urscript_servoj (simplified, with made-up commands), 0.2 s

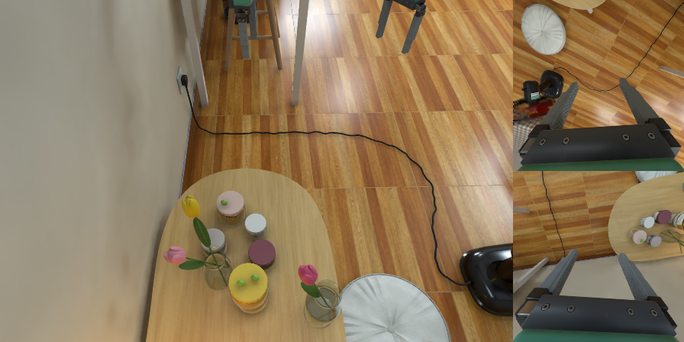R joints -5 -3 58 3 -51 108, 211 -171 430, 7 4 -100, 97 -25 6, 80. L joints 2 -2 58 2 -51 118, 218 201 430, 9 -2 -100, -86 -51 -6, 80. Torso joints 461. Base. Camera 1020 -167 991, -58 0 -81, 3 100 -2
right: servoj([-0.0938, -0.0443, 1.0148, 0.0478, -0.8949, 1.8824])
right: rq_move(0)
left: servoj([0.0356, -0.0356, 1.0040, 0.0326, -0.8819, 2.0535])
left: rq_move(0)
set_torso([0.461])
set_base([0.000, 0.000, 0.0000])

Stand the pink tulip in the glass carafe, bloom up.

right: servoj([-0.0962, -0.0432, 1.0134, 0.0479, -0.8958, 1.8848])
left: servoj([0.0380, -0.0352, 1.0040, 0.0326, -0.8838, 2.0510])
set_base([0.060, 0.009, 0.0092])
